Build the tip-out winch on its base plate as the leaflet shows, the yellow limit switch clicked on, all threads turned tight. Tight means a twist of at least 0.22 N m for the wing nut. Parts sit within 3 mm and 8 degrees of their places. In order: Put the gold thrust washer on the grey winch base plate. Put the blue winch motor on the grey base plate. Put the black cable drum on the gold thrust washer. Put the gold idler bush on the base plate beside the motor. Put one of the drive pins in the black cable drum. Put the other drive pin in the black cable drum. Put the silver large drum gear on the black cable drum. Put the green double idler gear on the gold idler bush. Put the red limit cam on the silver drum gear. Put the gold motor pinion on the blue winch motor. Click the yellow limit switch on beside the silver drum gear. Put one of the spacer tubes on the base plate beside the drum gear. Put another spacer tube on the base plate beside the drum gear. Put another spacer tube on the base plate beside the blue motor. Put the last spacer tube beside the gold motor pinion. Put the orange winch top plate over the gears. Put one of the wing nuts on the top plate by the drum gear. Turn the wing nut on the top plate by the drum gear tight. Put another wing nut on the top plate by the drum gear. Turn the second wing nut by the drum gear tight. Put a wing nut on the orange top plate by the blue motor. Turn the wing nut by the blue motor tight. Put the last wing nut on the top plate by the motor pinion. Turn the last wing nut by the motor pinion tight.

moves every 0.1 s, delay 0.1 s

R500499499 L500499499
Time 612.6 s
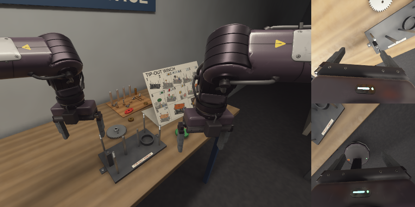C531 R533585317500600500600500507110e593509270 L440589334500600500600500507110e408511265 E496531

R500498499 L500498499
R500496499e499496502 L500496499e502497502
R500492499e499492502 L500491499e501492502
R500487498e499488502 L500487499e501488503
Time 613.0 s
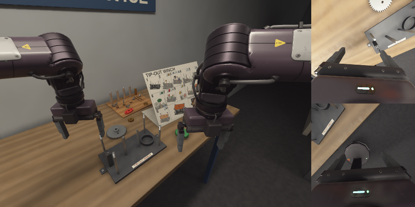C531 R533585317500600500600500507110e592510270 L440589334500600500600500507110e408511265 E496531

R500484498e499484502 L501484498e501485503
R500481499e498481502 L501481498e502482502
R501477499e498479501 L500477499e503480502
R501474499e498478500 L500474499e504478502
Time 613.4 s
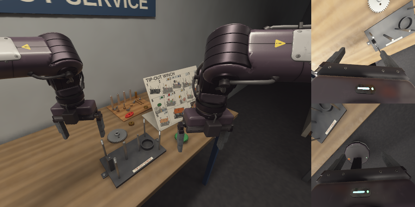C531 R533585317500600500600500507110e592510270 L440589334500600500600500507110e408512265 E496531

R500474499e497478500 L500474499e503478501
R500477499e498479501 L500477499e502480502
R500480499e498480502 L500479499e502481503
R500480499e498481502 L500480499e502481503
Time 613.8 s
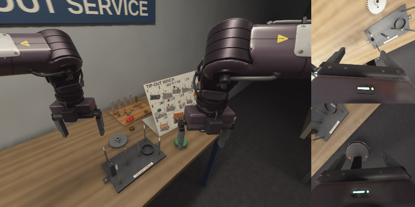C531 R533583317500600500600500507110e592510269 L440587334500600500600500507110e408511265 E496531

R500481499e499481502 L500481498e501481502
R500480498e499480502 L500480498e501481502
R500480498e499480502 L500480498e501481503
R500479499e498480502 L500479499e502480503
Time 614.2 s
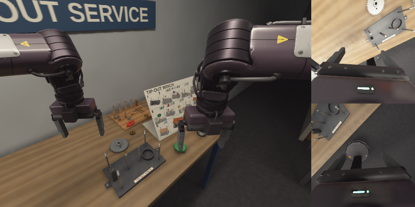C531 R533583316500600500600500507110e592510269 L440588334500600500600500507110e408511265 E496531

R500480499e498480502 L500480499e502480503
R500479499e498480502 L500479499e502480502
R500479499e498480502 L500479498e502480502
R500480498e498480502 L501479498e502481503
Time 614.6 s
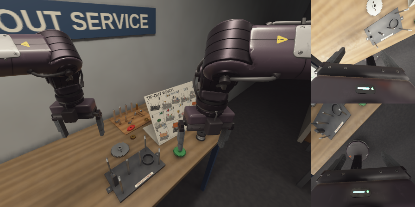C531 R533583317500600500600500507110e592510269 L440588334500600500600500507110e408511265 E496531

R500479498e498480502 L501479499e502481503
R500479499e498480502 L500479499e502480503
R500479499e498480502 L500479499e502480502
R501480499e498480502 L500480499e502481502
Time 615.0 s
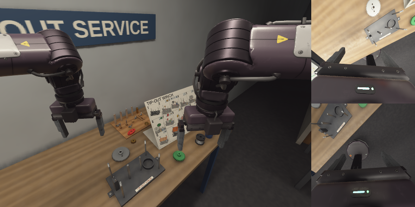C531 R533583317500600500600500507110e592510269 L440588334500600500600500507110e408511265 E496531

R500480499e499481502 L500481498e502481503
R500480498e498480502 L500480498e502481503
R500479498e498480502 L500479499e502481503
R500479499e498480502 L500479499e502480503
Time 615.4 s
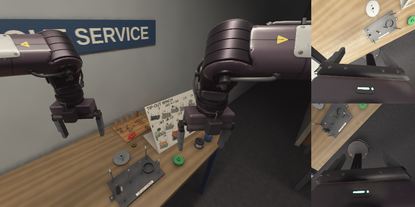C531 R533584316500600500600500507110e592510269 L440588334500600500600500507110e408511265 E496531

R500480499e498480502 L500479498e502480503
R500480499e498480502 L501479498e502480503
R501479498e498480502 L501479499e502480503
R501478498e498480502 L500479499e502480503
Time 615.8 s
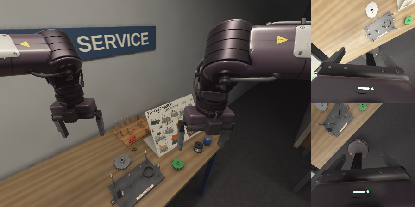C531 R533584317500600500600500507110e592510269 L440588334500600500600500507110e408511265 E496531

R500479498e498480502 L500479498e502480503
R500480499e498480502 L500479498e502480503
R500481499e498480502 L500480499e502481503
R500483499e499481503 L500483499e501482504
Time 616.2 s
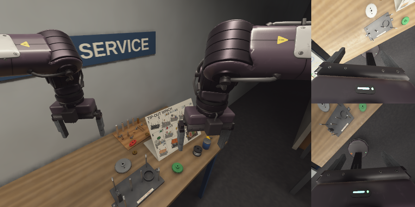C531 R533584316500600500600500507110e592509269 L440588334500600500600500507110e408510265 E496531

R500487498e499484504 L500488498e500485504
R500491498e499490503 L500492498e501490503
L500495499
hold
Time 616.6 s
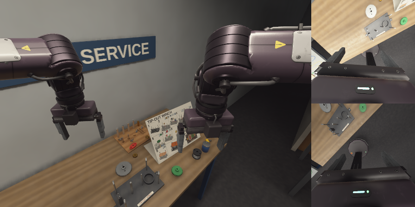C531 R533586316500600500600500507110e593510270 L440590334500600500600500507110e408511265 E496531

hold
hold
E499503
E496521
E490551
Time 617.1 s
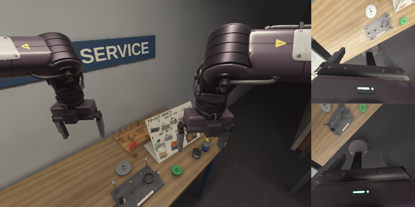C532 R533585316500600500600500507110e593509270 L440589334500600500600500507110e408511265 E496531

E484581
E481596
E483590
E488564
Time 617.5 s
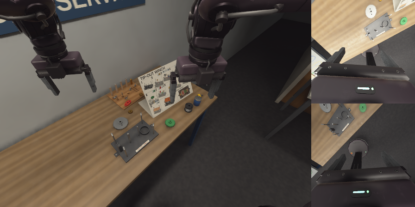C551 R527577321500600500599500514110e589501278 L433581332500600500599500513110e405502261 E492550

hold
hold
hold
hold
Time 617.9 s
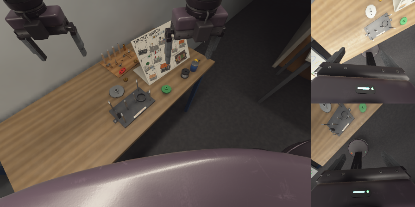C560 R524573323500600500599500517110e588497283 L429577332500600500599500517110e404499260 E490560

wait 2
L492505495500505500497
L482511490500510500460
L471518485500516500500
L461525481501521500460
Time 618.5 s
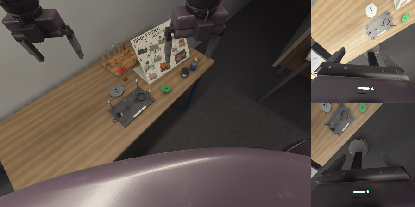C561 R524573323500600500599500517110e587497283 L426580330500600500600500509110e401500258 E490560

L457531479501523500500
L456535479500524500460e472523486
L460539481500523500460e470531490
L465542483500520500467e472535492
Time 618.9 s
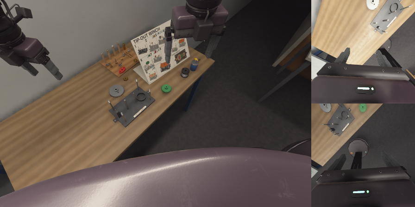C561 R524573324500600500599500517110e588497283 L408593323500600500597500475073e389507250 E490560

L474539488500515501500e480531495
L483534491500510501500e486528499
L492526495500506501500e490523502
L498517497e494516503
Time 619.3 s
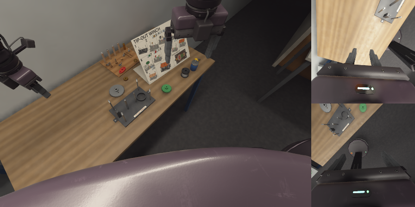C561 R524573324500600500599500517110e588497283 L396609318501600500589499454040e380521247 E490560

L501508498
hold
hold
hold
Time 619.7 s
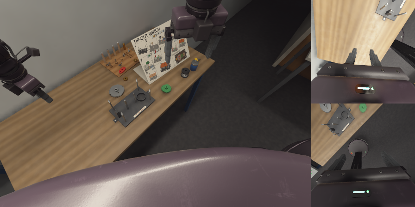C561 R524573324500600500599500517110e588497283 L394616317500600500587500451040e377526247 E490560

R501499499
hold
L502498498
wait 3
B501499501
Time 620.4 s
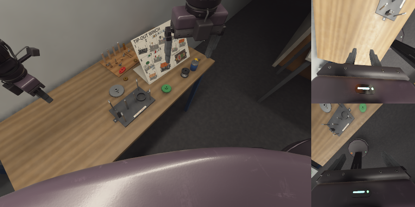C561 R524573324500600500599500517110e588497283 L395615316500600500587500451040e377525247 E490560

B506496505
B512493510
B519489515
B525485520
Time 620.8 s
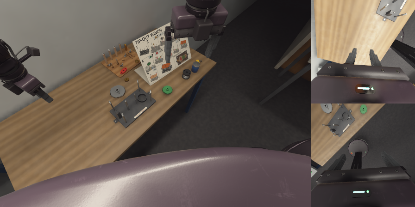C560 R524573324500600500599500517110e588497283 L395615317500600500587500451040e378525248 E490560

B530482525
B535480529
B540477532
B543475535
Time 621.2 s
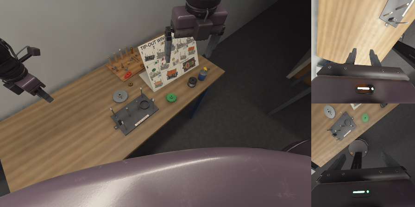C561 R524573324500600500599500517110e587497280 L395615317500600500587500451040e377525247 E490560

B545474537
B547474539
B549473540
B549472540
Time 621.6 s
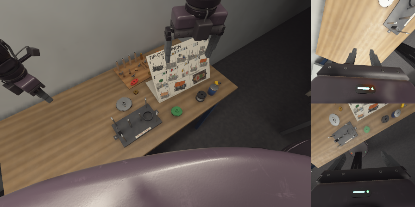C561 R524573324500600500599500517110e587497284 L394615317500600500587500451040e377525248 E490560

B548472539
B546474538
B544475536
B540477533
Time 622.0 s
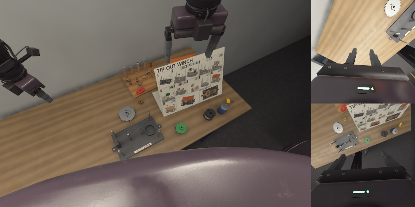C561 R524573324500600500599500517110e587497282 L394615316500600500587500451040e377525246 E490560

B536479530
B532481526
B527484522
B521488517
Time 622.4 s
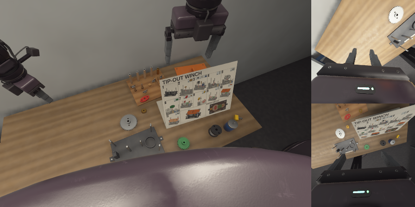C561 R524573323500600500599500517110e588497282 L395615316500600500587500451040e377525246 E490560

B514491512
B508495507
hold
hold
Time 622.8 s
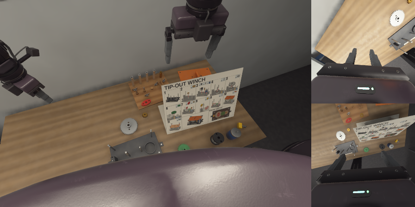C561 R524573323500600500599500517110e588497281 L395615316500600500587500451040e377525245 E490560

hold
hold
hold
hold
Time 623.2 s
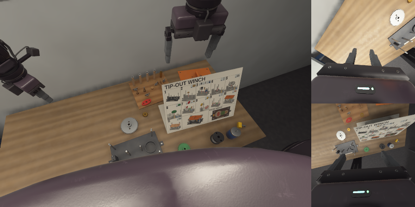C561 R524573324500600500599500517110e588497284 L395615317500600500587500451040e378525247 E490560

hold
hold
hold
hold
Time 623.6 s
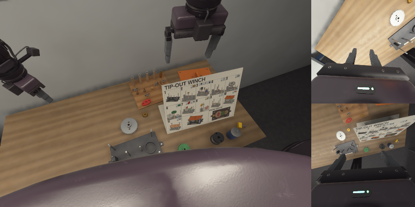C561 R524573324500600500599500517110e588497283 L395615316500600500587500451040e377525247 E490560

R500507507500497500500
R499517517500494500477
R498529527500490500500
R497537534500487500460
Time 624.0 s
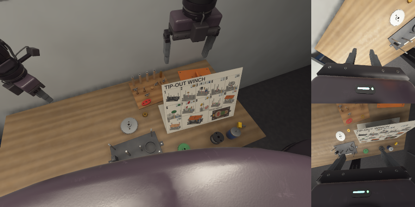C561 R523578329500600500597500523110e586498286 L395615317500600500587500451040e377525247 E490560

R496542536501486500460e479514525
R496545536501486501460
R497547534501486501460e481527529
R497549533501486501461e483535531
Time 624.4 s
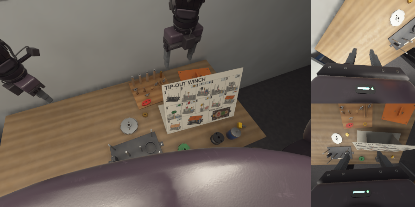C561 R521597345500600499590500543077e578505296 L395615316500600500587500451040e378525247 E490560

R497550531501488500500e483541530
R498552529501489500500e482543527
R498554527501490501500e483544523
R498554524501490501500e481544519
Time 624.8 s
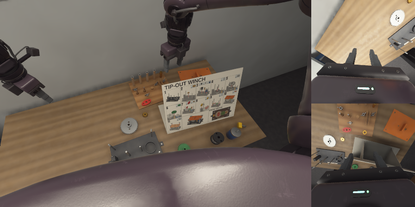C561 R520620359500600499581500558054e571521308 L395615316500600500587500451040e377525246 E490560

R498555518501492500500e481545515
R499555514501494500500
R500549509501496500500
R500541505e487536505
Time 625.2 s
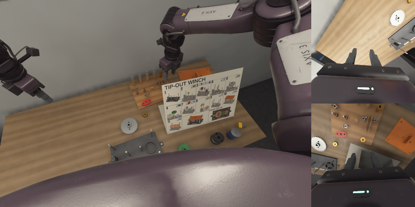C561 R519644367500600499574500567045e564539315 L395615316500600500587500451040e377525246 E490560

R501529502501499501500
R501519499
R501510499
R501505499
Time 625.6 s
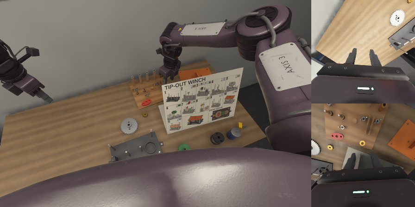C561 R519656368500600500573500568045e561550316 L395615316500600500587500451040e377525246 E490560

R501502499
hold
hold
hold
R502499498
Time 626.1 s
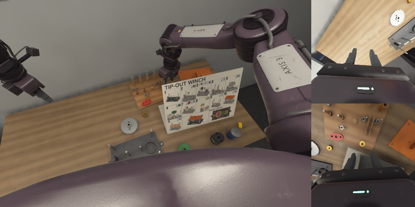C561 R519657368500600500573500568045e561551316 L395615316500600500587500451040e378525246 E490560

R502497498 L500499498
R501487498 L491499496
R500475498500499500500 L481499494
R496460497500496500500 L474499491
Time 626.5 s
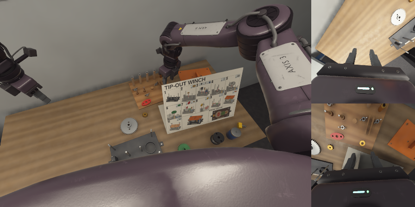C561 R519655368500600500573500568045e561550316 L393615316500600500587500451040e377526245 E490560

R491448495500494500500 L471499490
R487443493500492500500e495466496 L476499492
R485445492500490499500 L484499495
R486453493500489499500 L493499497
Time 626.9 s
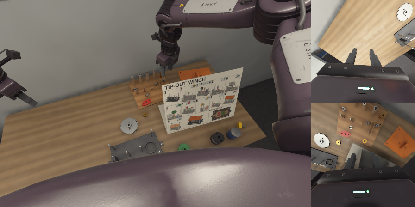C561 R514631366500600501566499575045e564538315 L381615313500600500587500451040e375528241 E490560

R487463494499490500500
R491474495499493500500
R495483497500495500500
R497492497
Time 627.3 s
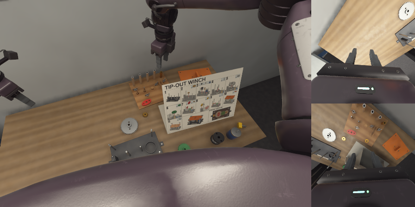C561 R509617365501600500556499583045e560528313 L379615313500600500587500451040e375529240 E490560

hold
R501499498
R502499499
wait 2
R503500498
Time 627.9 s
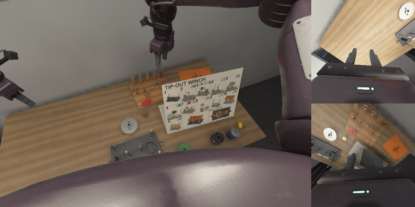C561 R508615364500600501554499584045e560527312 L379615312500600500587500451040e375529240 E490560

R503499498
R503499498
R502499498
hold
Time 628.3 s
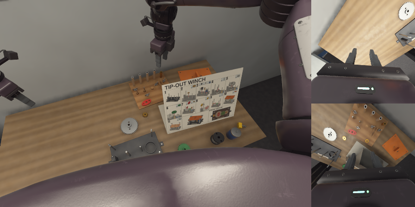C561 R508615364500600501554499584045e560527312 L379615312500600500587500451040e375529240 E490560

hold
B501497500
B503485502
B506470503
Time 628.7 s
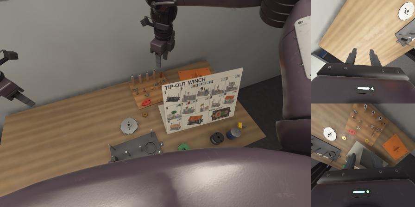C561 R508615364501600501554499584045e561527313 L379616312500600500587500451040e375529240 E490560

B508459504
B508458504
B507466503
B504481502
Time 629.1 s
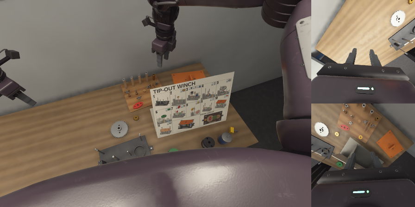C561 R509616364500600500554500584045e558527311 L380615313499600500587500451040e372528240 E490560

hold
hold
hold
hold
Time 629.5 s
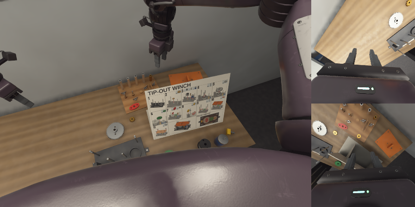C561 R507615363500600501554499584045e558527312 L378615312500600500587500451040e373529239 E490560

hold
hold
hold
hold
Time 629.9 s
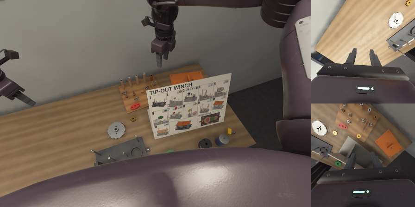C561 R509616364500600500554500584045e560527312 L380615313500600500587500451040e374528240 E490560

hold
R497500497500499500500 L498500497
R498511497500495500500
R498524496500490500500
